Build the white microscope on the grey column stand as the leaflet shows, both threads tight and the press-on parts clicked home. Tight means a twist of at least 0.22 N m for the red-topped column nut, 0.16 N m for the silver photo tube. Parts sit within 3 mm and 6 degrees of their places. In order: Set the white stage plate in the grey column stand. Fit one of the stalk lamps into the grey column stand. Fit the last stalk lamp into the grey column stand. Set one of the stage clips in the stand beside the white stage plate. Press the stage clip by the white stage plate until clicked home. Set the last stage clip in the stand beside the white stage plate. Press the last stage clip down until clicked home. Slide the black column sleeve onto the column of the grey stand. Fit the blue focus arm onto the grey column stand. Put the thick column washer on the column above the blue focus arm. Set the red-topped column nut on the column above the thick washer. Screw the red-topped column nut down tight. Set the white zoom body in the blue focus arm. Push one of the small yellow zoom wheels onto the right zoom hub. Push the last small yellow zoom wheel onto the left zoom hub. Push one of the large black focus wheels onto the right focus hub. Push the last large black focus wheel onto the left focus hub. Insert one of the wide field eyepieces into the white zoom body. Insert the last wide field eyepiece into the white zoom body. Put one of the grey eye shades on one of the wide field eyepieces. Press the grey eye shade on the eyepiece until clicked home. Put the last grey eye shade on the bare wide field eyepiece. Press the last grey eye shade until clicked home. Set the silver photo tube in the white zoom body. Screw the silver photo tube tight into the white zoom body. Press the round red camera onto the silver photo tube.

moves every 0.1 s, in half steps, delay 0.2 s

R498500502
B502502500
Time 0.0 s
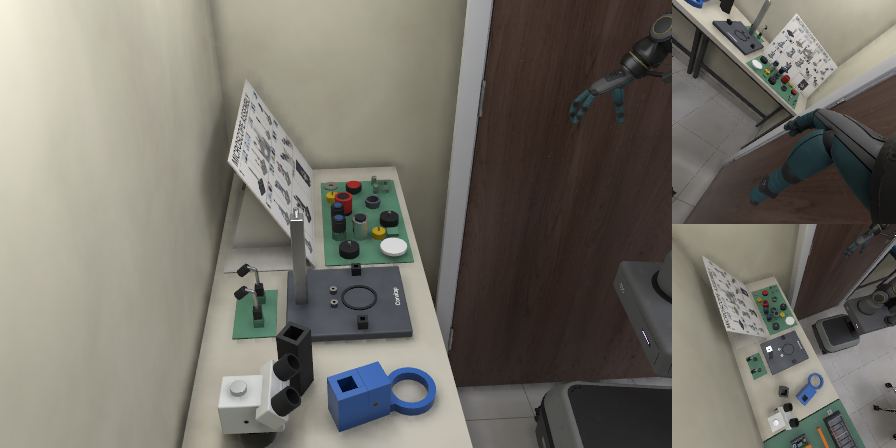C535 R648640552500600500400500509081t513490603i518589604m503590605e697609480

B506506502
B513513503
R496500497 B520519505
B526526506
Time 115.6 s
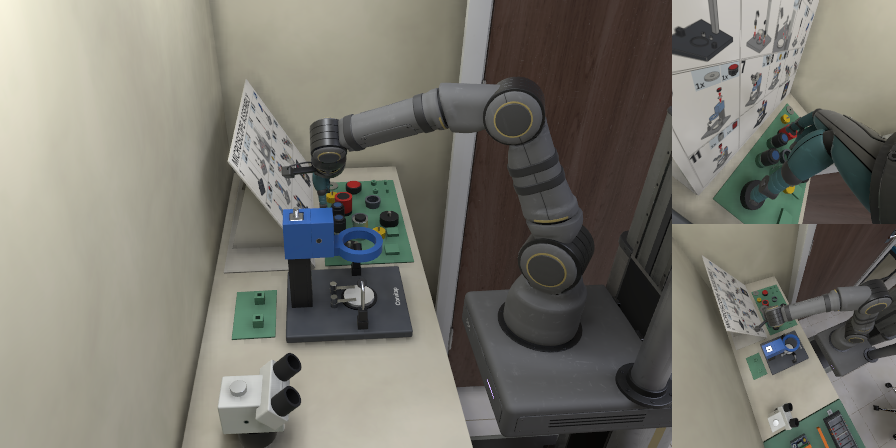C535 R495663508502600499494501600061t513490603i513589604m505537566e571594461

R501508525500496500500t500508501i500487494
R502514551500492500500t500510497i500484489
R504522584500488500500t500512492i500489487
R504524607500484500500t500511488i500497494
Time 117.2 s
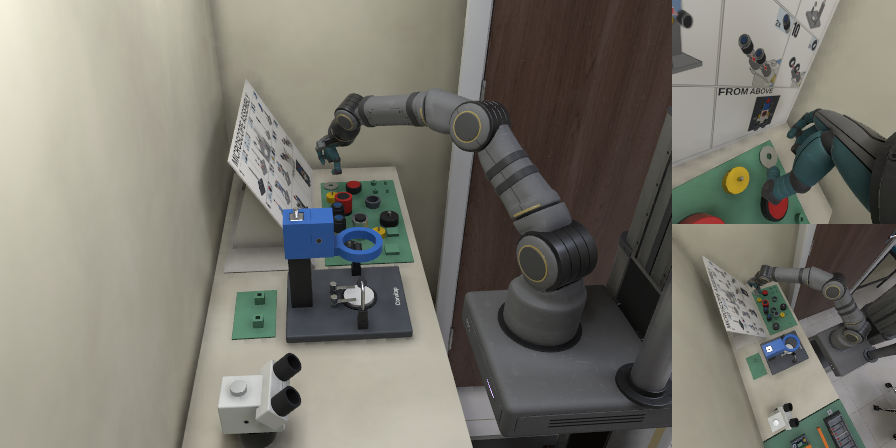C535 R497681571501600499450501587031t513509591i513569591m505536562e567620497

R499534504
R498514500
hold
hold
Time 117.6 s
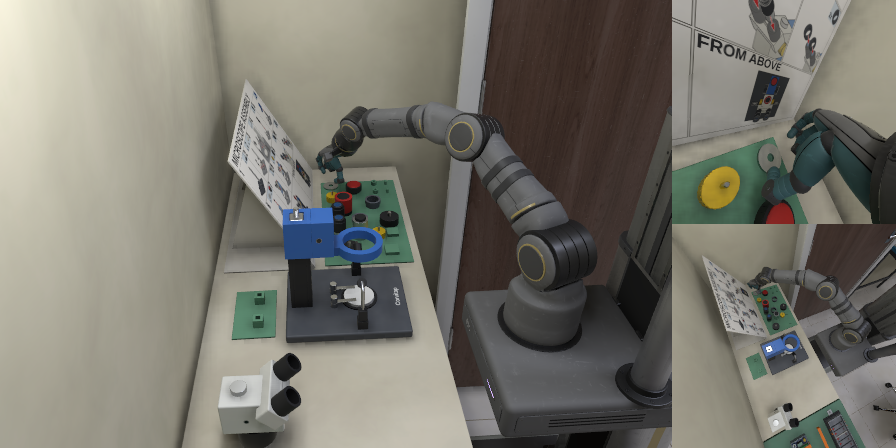C535 R497690575500600500446500584031t513509591i513569591m505536562e567625500

hold
R500502498
R500504498
R503506496
R503508496
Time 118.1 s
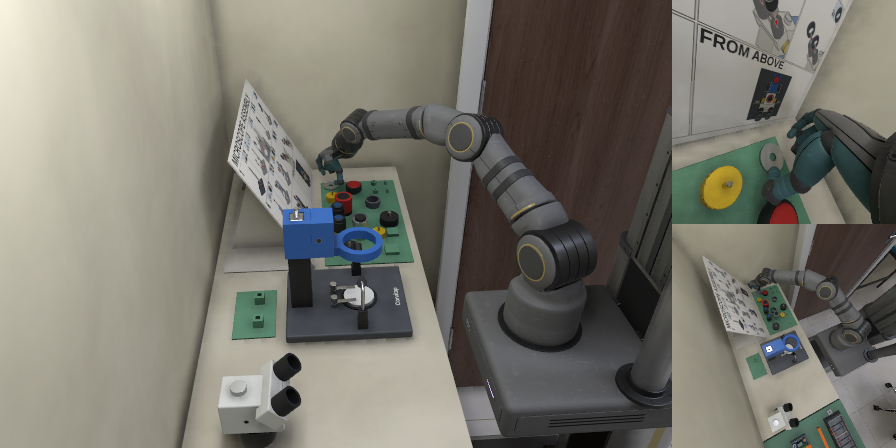C535 R497690575500600500446500584031t513509591i513569591m505536562e567625500

R503508496
R500510498
R498510500
R498512500
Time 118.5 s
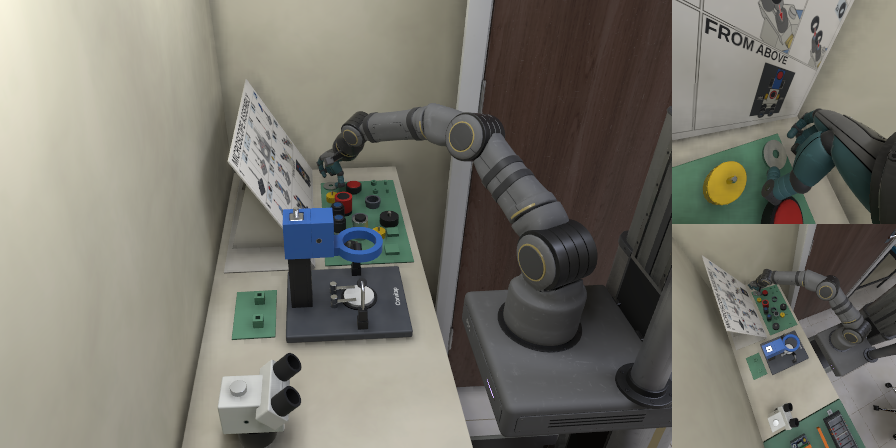C535 R498692575500600500446500584031t513509591i513569591m505536562e567624500

R498510500
R500510500
R500512498
R500512498
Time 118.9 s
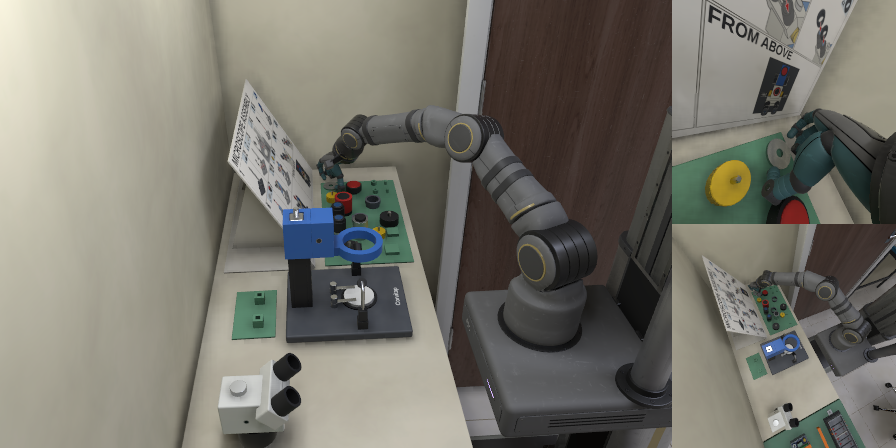C535 R498694575500600500446500584031t513509591i513569591m505536562e567625500

R500510498
R500500500
hold
hold
hold
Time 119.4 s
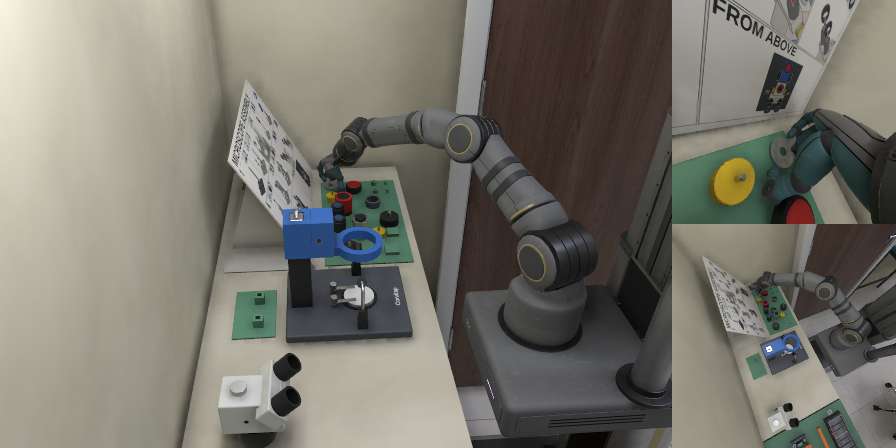C535 R498695575500600500446500584031t513510591i513569591m505536562e567625500

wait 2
Rt501502500i500498500
Rt501505500i501495500
hold
Rt500505500i500495500
R498502500t500504500i500495500
Ri500495500
R500502498i501495500
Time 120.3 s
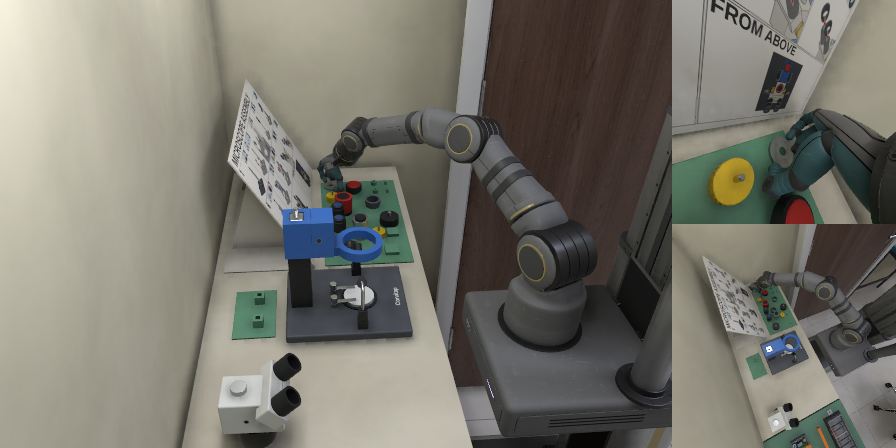C535 R498695575500600500446500584023t513515591i513564591m505536562e567626500

R500502498t500499500i500495500
Ri500498500
Rt500501499i500497499m500500498
Rt500502499i500498499
